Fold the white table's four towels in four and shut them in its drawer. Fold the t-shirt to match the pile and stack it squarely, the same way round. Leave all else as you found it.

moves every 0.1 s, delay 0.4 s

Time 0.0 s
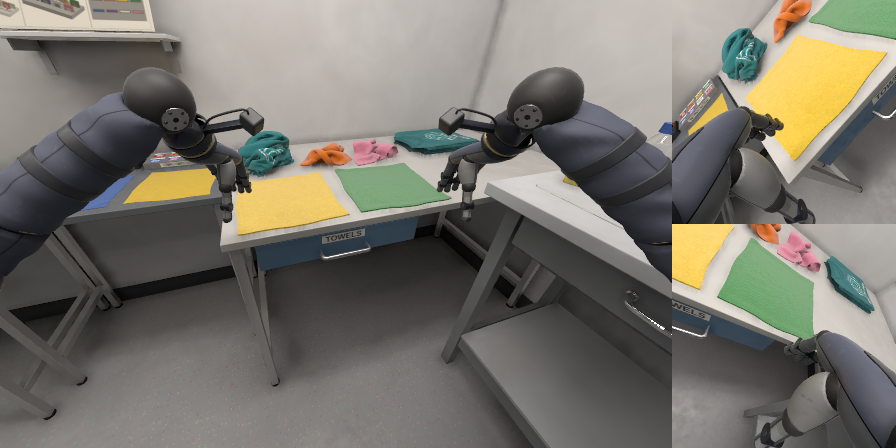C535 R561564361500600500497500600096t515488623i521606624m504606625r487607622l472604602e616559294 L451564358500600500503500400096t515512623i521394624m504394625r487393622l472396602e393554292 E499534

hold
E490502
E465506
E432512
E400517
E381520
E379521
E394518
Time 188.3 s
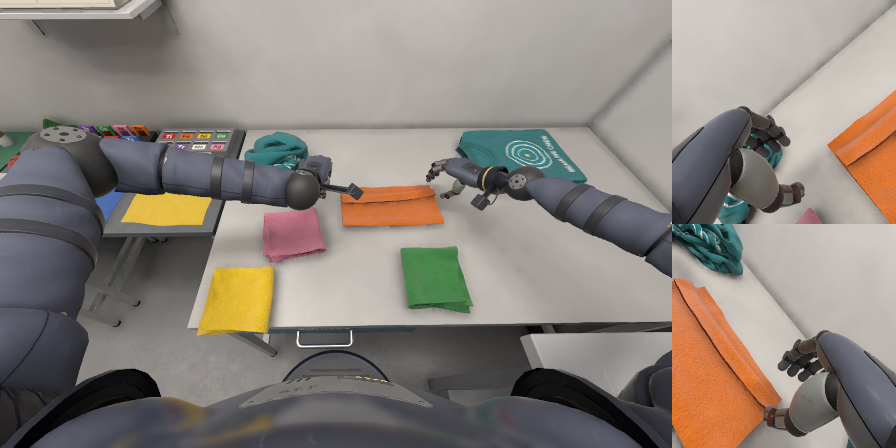C557 R575636372481593530446465577046t515517625i521577625m504578626r487578622l472580610e631571274 L495627364504594533490533406046t515484625i521423626m504422625r487422622l472420610e416561310 E500556

R497504505503512501500 L517512504504500500500
R497506506504516502500 L519518505506500499500
R499508506505517502500 L515523506506499499500
R500511506505515501500 L509525506505499499500e517519498
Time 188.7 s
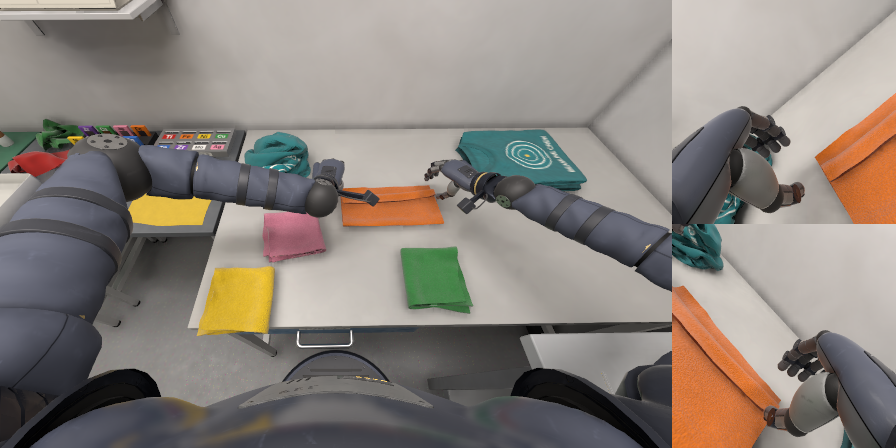C557 R573636373482592535457461581046t515517625i521577625m504578626r487578622l472580610e630577271 L503630366504593537491537408046t515484625i521423626m504422625r487422622l472420610e424565312 E500556

R500518505503508501500 L504525505e513515498
R500521504 L500522504502500500500
R500514502 L499513502
R500504501500500499500 L500504500500500500500
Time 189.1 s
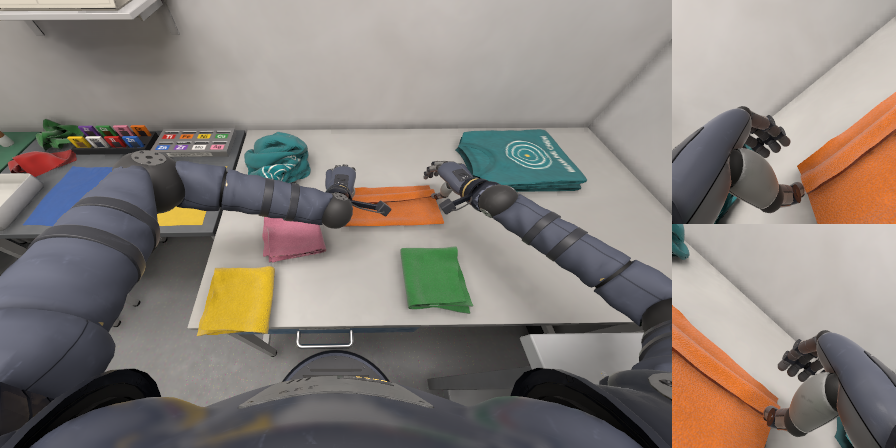C557 R572639376488589543476455586046t515517625i521577625m504578626r488578622l472580610e624594265 L510637368504590544492544411046t515484625i521422626m504422625r487422622l472420610e432573313 E500556

hold
hold
hold
R499500500
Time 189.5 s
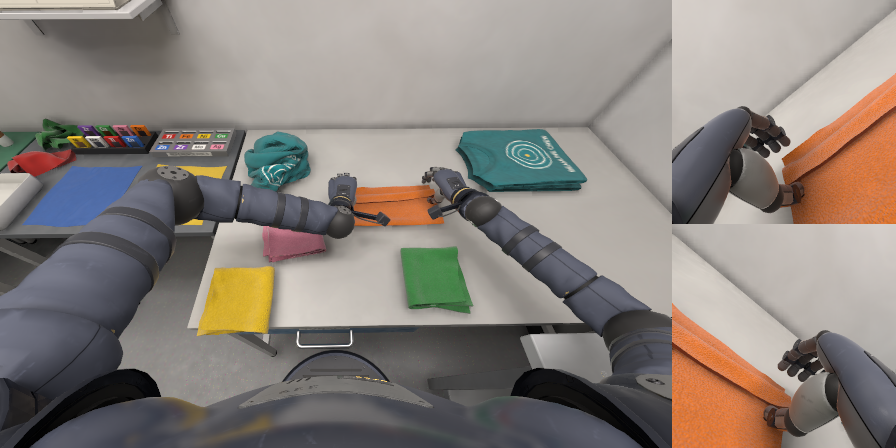C557 R573646377490588546482453586046t515517625i521577625m504578626r488578622l472580610e619603264 L511646370504588547492547412046t515484625i521423626m504422625r487422622l472420610e436579311 E500556

R499500502 L499500502
R500500504 L499500504
R500500507 L500500506
R500500508 L500500507
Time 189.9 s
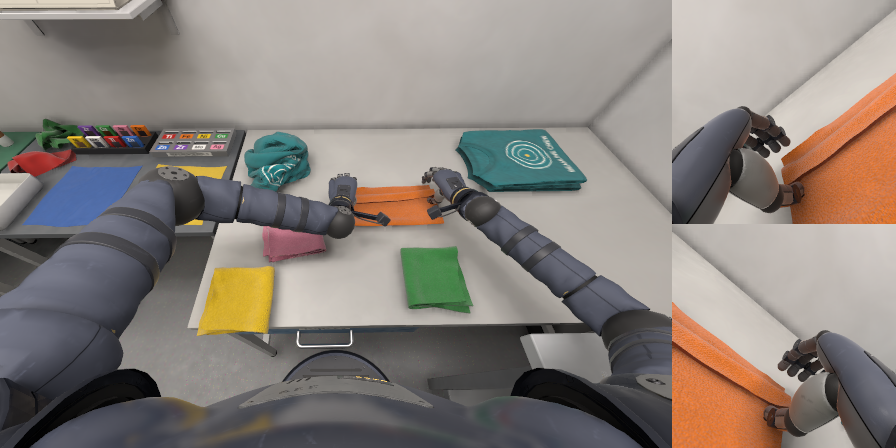C557 R572646377491588546482453587046t515517625i521577625m504578626r488578622l472580610e619603264 L511646370504588547492547412046t515484625i521422626m504422625r487422622l472420610e436579312 E500556

R500500508 L500500508
R500499508 L500499509
R500498508 L500498508
R500497508 L500497508
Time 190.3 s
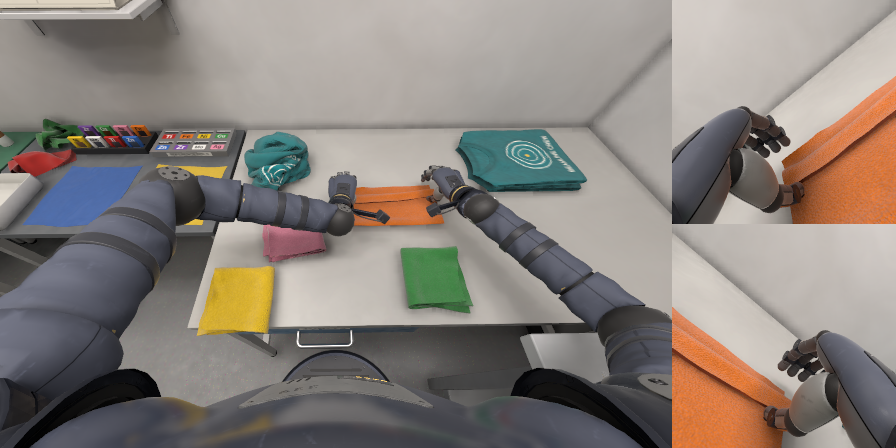C557 R572646380491588546482453587046t515517625i521577625m504578626r488578622l472580610e618603266 L511646372504588547492547412046t515484625i521423626m504422625r487422622l472420610e436579312 E500556

R500497507 L500496508e503495502
R499496507 L500495508
R500495507 L500495508
R500495506 L500495507
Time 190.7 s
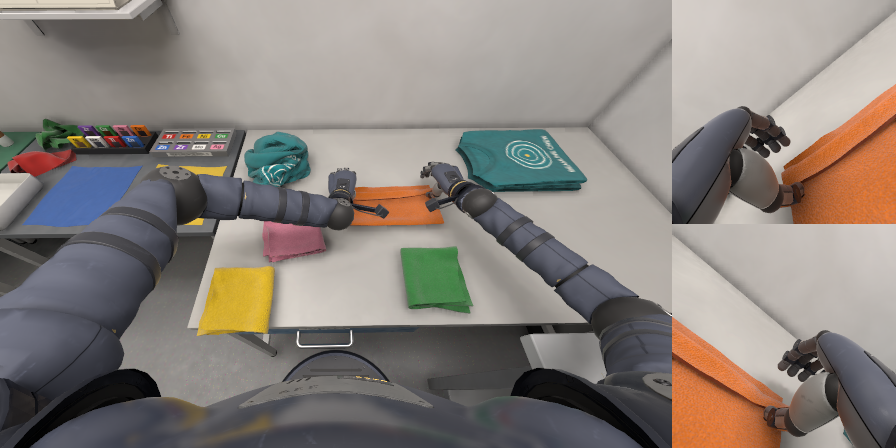C557 R572645383491588546482453587046t515517625i521577625m504578626r488578622l472580610e617602269 L511645376504588547492547412046t515484625i521422626m504422625r487422622l472420610e437578312 E500556

R500494506 L500494506
R500494506 L499494506
R500493506 L499494506
R500494505 L500494506
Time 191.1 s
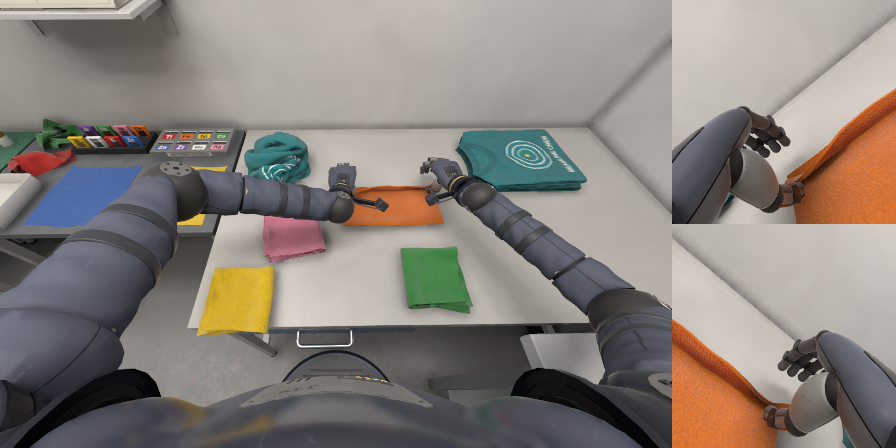C557 R572644387491588546482453587046t515517625i521577625m504578626r488578622l472580610e616601272 L511644380504588547492547412046t515484625i521423626m504422625r487422622l472420610e438577312 E500556

R500495503 L500495505
R500496502 L500496503
hold
hold
